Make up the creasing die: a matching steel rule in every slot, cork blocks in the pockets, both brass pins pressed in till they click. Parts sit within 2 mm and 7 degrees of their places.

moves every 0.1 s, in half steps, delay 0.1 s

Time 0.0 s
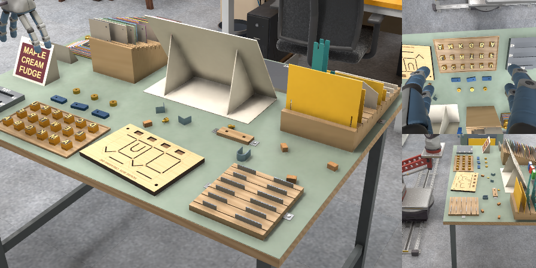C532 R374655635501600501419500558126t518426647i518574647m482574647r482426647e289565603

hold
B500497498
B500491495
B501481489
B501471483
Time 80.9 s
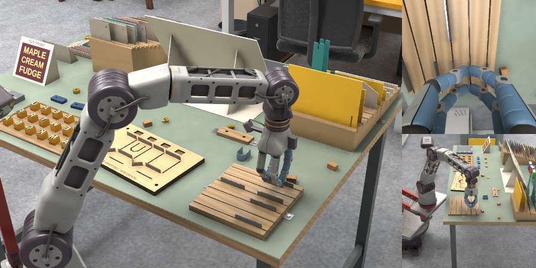C532 R541714546500600500557500582000t518493646i518506646m482506646r482493646e448648531

R383498532502504501500
R377500533502504501500
R377498533502504501500
R377498533502504501500
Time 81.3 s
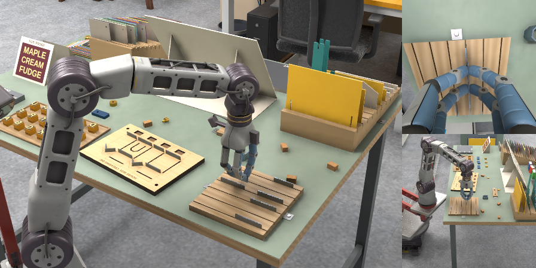C532 R517714552501600501559499581000t518493646i518506646m482506646r482493646e426640529

R377498533501506503500
R375500532501506503500
R377500533
R377498533502504501500
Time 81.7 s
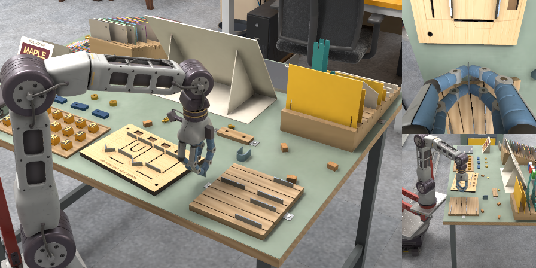C532 R491714559500600501562499578000t518493646i518506646m482506646r482493646e404637525

R382498533501504503500
R390500531501504503500
R417512523501504503500
R448522512
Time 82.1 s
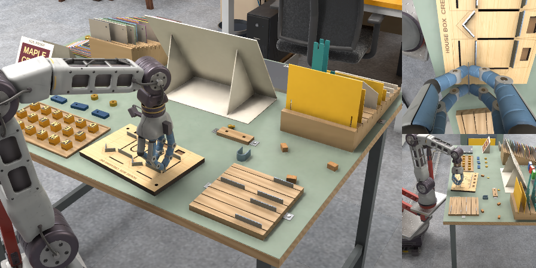C532 R465714566500600502564499577000t518493646i518506646m482506646r482493646e386638515

R478518506
R494506503
hold
hold
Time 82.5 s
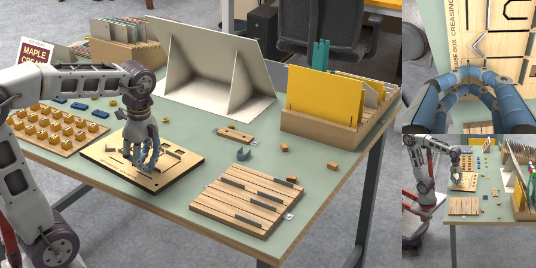C532 R458717567499600502565499576000t518493646i518506646m482506646r482493646e384638511

hold
R501502498
R501508498t500508496m500489495
R502510501
R502512501
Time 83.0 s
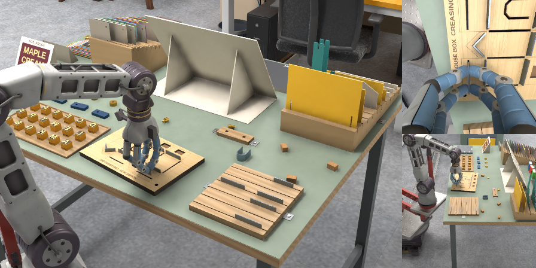C532 R458718567499600502565499576000t518493646i518506646m482506646r482493646e384638511

R500512500
R500512500
R500510500
R500510500
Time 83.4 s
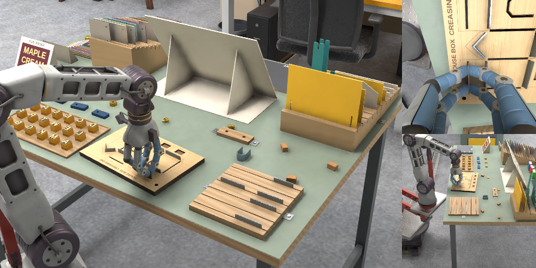C532 R458721567499600502565499576000t518493646i518506646m482506646r482493646e384638512

R500510500
hold
R500502500
hold
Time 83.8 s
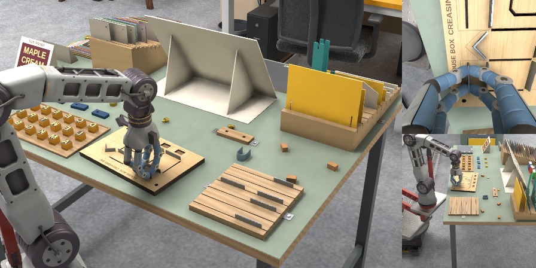C532 R458722567499600502565499576000t518493646i518506646m482506646r482493646e385638512

hold
Rt500505497i500492497m500493497r500507497
R500502500t500501499i500498499m500498499r500502499
Rt500499500i500501500m500501500r500499500
hold
R500494500t500499500i500501500m500501500r500499500
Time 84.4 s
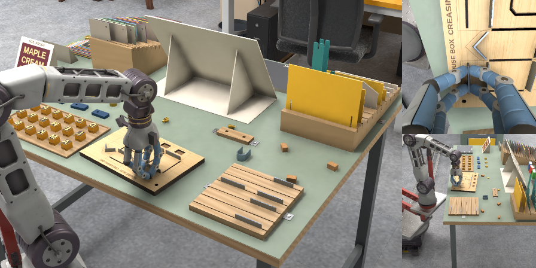C532 R458722567499600502565499576000t518491646i518507646m482508646r482491646e385638512

R500488500i500501500
R500480500t500497500i500503500m500503500r500497500
R503476499
R518476496i500503500m500503500
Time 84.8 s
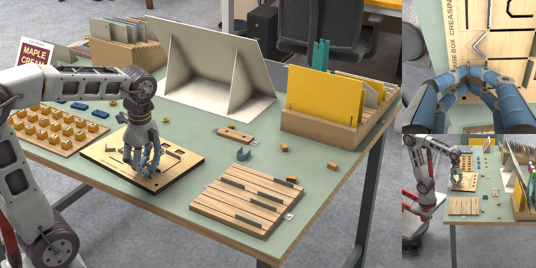C532 R458719567499600502565499576004t518490646i518509646m482509646r482490646e384638512

R540482494500498500500i500503500m500503500
R573492487t500499500r500499500
R605498482500496500500
R623502478498496499500
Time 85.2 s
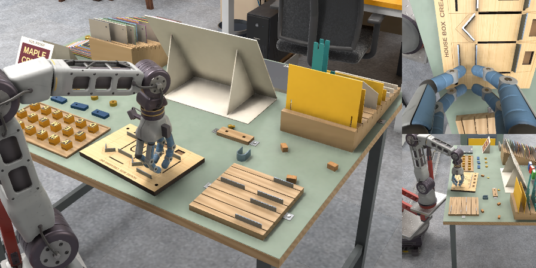C532 R470716565499600502564499577009t518488646i518512646m482512646r482488646e388637516

R629502477498494499500
R632500476r500499500
R632500479499496497500
R632502479499494497500
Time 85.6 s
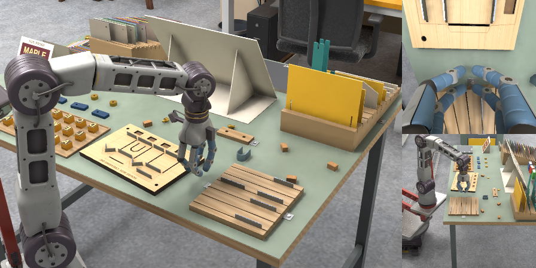C532 R498716561498600502562499579010t518487646i518513646m482513646r482487646e409637526

R631502478498494499500
R631502478498496499500
R631500478499496497500
R628500479499496497500
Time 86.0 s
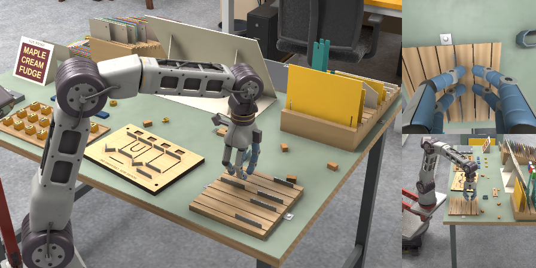C532 R526716556499600501558500581010t518487646i518513646m482513646r482487646e433642532

R618502480498496499500
R588502484498496499500
R553500490
R524498497
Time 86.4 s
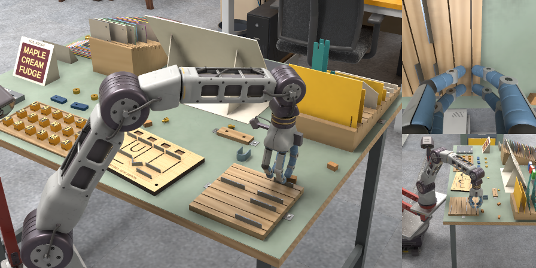C532 R548716552499600500556500583010t518487646i518513646m482513646r482487646e455653534

hold
hold
hold
R500508500499500497500
R500516500
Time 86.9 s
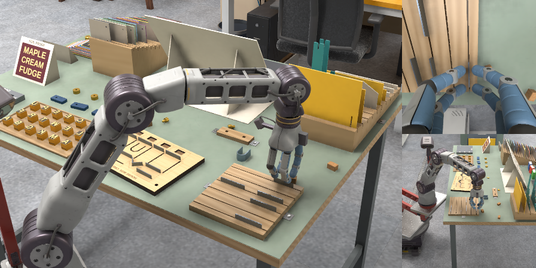C532 R550716552499600500556500583010t518487646i518513646m482513646r482487646e458654534

R498520499
R500520500
R500516500
R500512500t500501500i500499500m500499500r500501500
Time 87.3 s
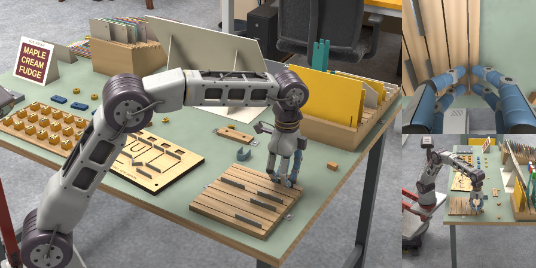C532 R550720552500600500556500583010t518487646i518513646m482513646r482487646e457654534

Rt500504500i500495500m500496500r500504500
hold
Rt500504500i500495500m500495500r500504500
Rt500504500i500495500m500495500r500505500
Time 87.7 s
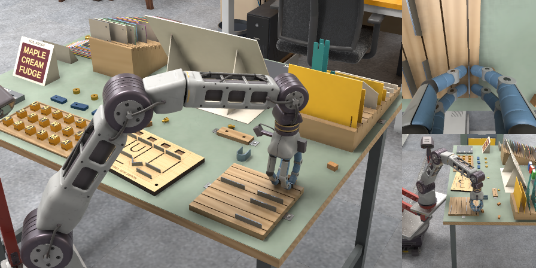C532 R550721552500600500556500583004t518490646i518510647m482510646r482489646e457654534

Rt500504500i500495500m500495500
Rt500499500i500499500m500499500r500505500
Rt500502499i500495498m500495498r500504498
Rt500506497i500490495m500490495r500509495
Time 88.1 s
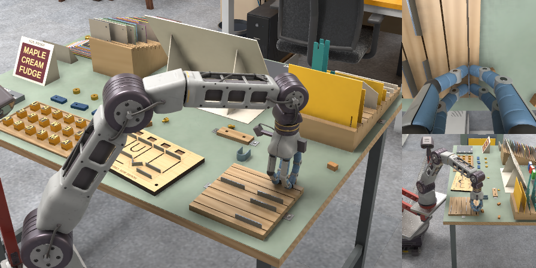C532 R550721552500600500556500583000t518492647i518508648m482507647r482492647e457654534

Rt500510496i500486493m500486493r500512493
hold
R500490500
R500480500t500508496
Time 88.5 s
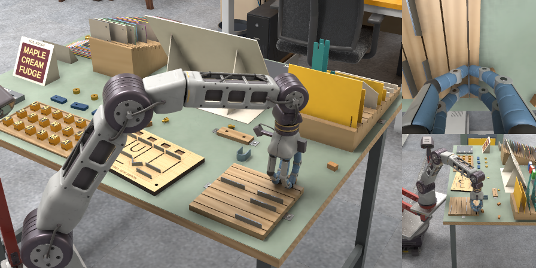C532 R550721552500600500556500583000t518493646i518506647m482506646r482493646e457654534

R500470500
R500468500
R500478500
hold
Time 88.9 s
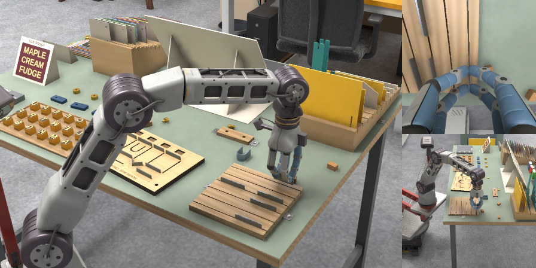C532 R550716552500600500556500583000t518493646i518506647m482506646r482493646e457654534

hold
R481494506500502500500
R458488514
R420488525500502500500
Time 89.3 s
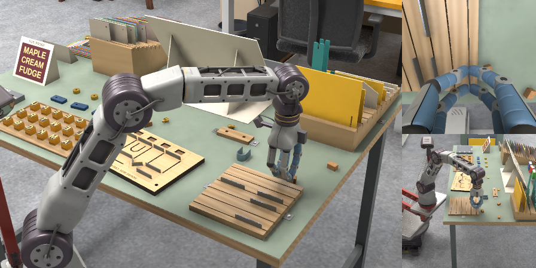C532 R548715552500600500556500583000t518493646i518506647m482506646r482493646e456653534

R387496536500504500500
R366496541
R361500543502504501500
R361500543502504501500
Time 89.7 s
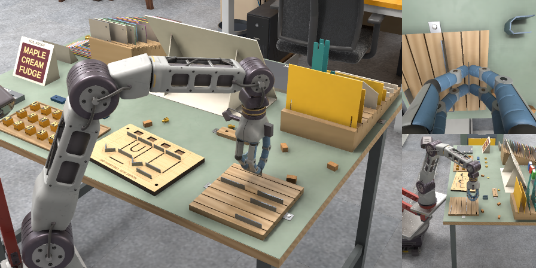C532 R526713559501600500558500581000t518493646i518506647m482506646r482493646e436643533

R361498543502504501500
R361498543501504503500
R361498543501504503500
R361498543501504503500
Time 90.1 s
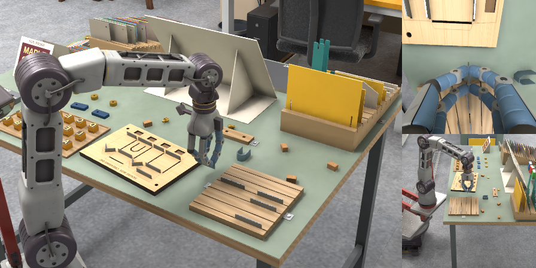C532 R496713568501600501561499580000t518493646i518506647m482506646r482493646e411637528

R362498543502504501500
R361498545501504503500
R361498545501504503500
R365498543501504503500
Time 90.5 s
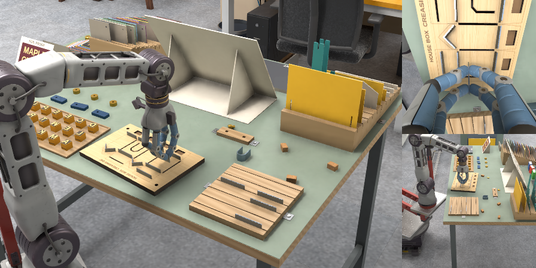C532 R466713577501600501563499578000t518493646i518506647m482506646r482493646e393637518

R374500539501504503500
R406510531
R441520520501502503500
R472514510
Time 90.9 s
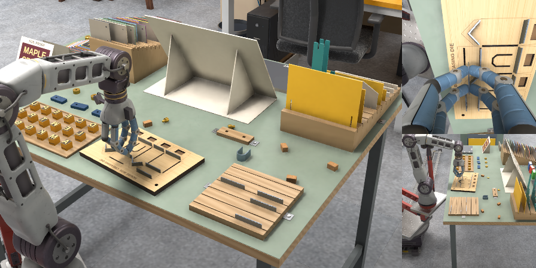C532 R441714584500600501565499576000t518493646i518506647m482506646r482493646e389638506

R491504504
hold
R502500501502500501500
hold
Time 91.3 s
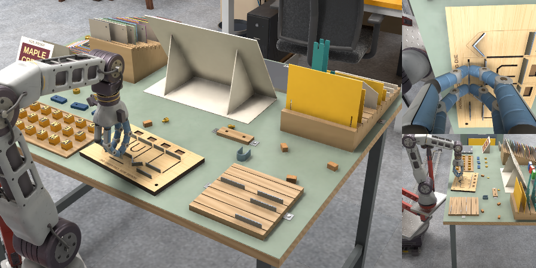C532 R437716586500600501565499576000t518493646i518506647m482506646r482493646e389639505

hold
R500502500
R500506500
R500510500
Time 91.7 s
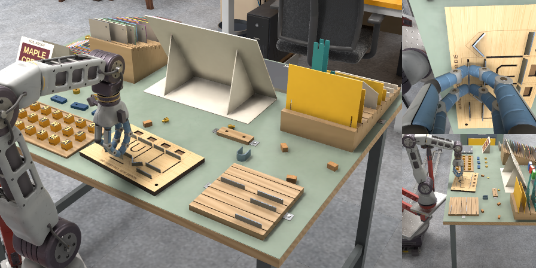C532 R437717586499600502565499576000t518493646i518506647m482506646r482493646e389639505

R500512500502498501500
R500512500
R500512500
R500512500
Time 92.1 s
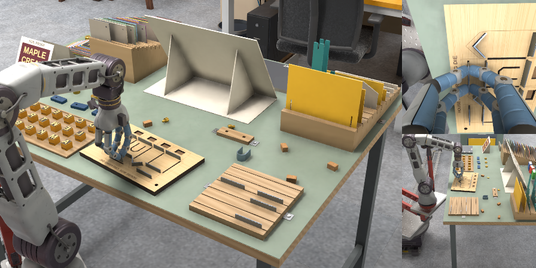C532 R437719586499600503565499576000t518493646i518506647m482506646r482493646e389639505

R500512500
R500510500
R500510500
hold
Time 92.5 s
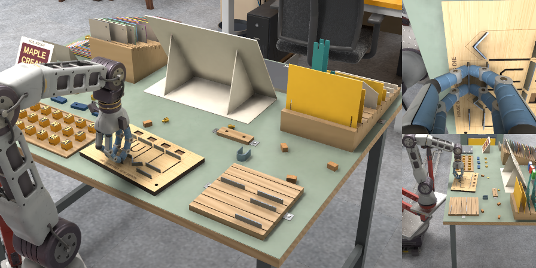C532 R437722586499600503565499576000t518493646i518506647m482506646r482493646e389638506

hold
Rm500489495r500510496
R500502500t500504498i500494497m500495498r500505498
Rt500499500i500500501m500499500r500501500
Ri500501500m500501500r500499500
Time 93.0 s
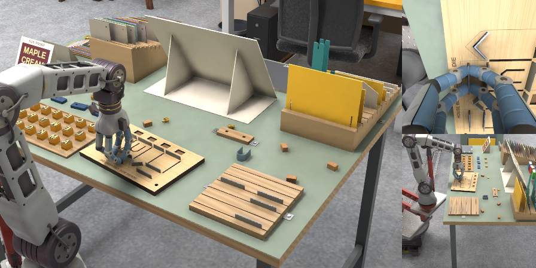C532 R437722586499600503565499576000t518493646i518507647m482506646r482492646e389638506

hold
R500496500t500499499i500501499m500501499r500499499
R500490500t500499500i500502500m500502500r500499500
R500480500t500496500i500504500m500504500r500496500
R503474499t500497500r500497500
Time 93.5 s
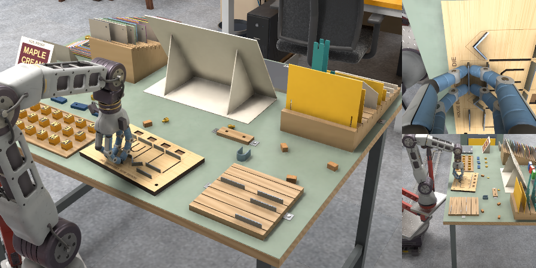C532 R437722586499600503565499576002t518491646i518509647m482508646r482491646e389638506

R517476493i500503500m500503500
R538482484t500499500m500502500r500499500
R576490469498498499500
R610496453498494499500
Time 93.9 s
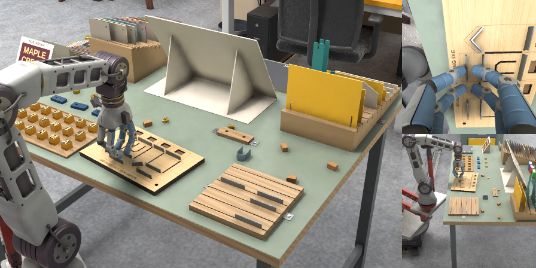C532 R441717584499600503565499576009t518488646i518512647m482512646r482488646e388638506

R628500445498494499500
R634502443498494499500
R635502444
R636502442497494496500
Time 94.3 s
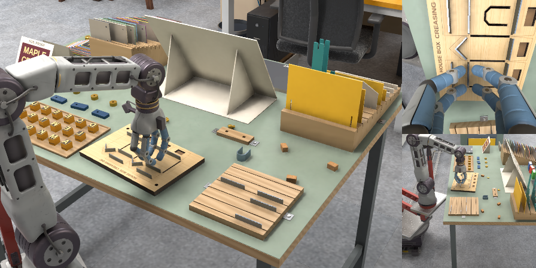C532 R467716573499600502562499579009t518488646i518512647m482513646r482488646e392637518

R636502442497494496500
R636502442496494498500
R633502445496494498500
R624502449
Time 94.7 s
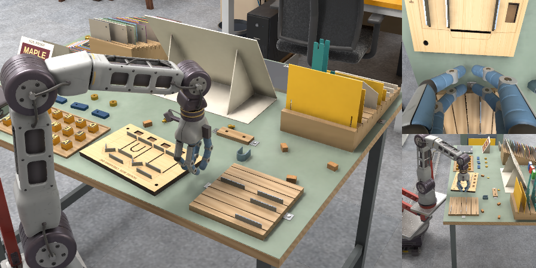C532 R496716561499600501558500581009t518488646i518513647m482513646r482488646e410637527

R594500462498496499500
R559500475
R528500490
hold
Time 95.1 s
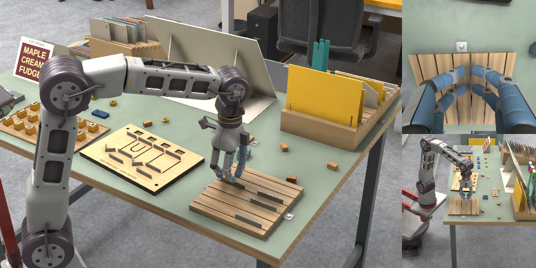C532 R516716553499600500556501583009t518488646i518513647m482513646r482488646e426640530

hold
R500500500
hold
hold
R500508500501500498500
